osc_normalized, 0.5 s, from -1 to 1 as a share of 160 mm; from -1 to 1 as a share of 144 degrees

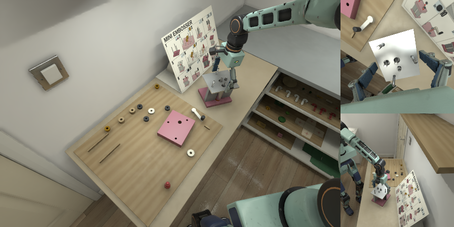R 624 -21 122, 0 1 -100, 99 12 0, 132. Base. Camera 68 356 743, 54 -14 -83, -18 -98 4

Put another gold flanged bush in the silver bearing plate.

[0.001, 0.000, 0.169, 0.000, 0.000, 0.000, -0.94, 0.000, 0.000, 0.000]
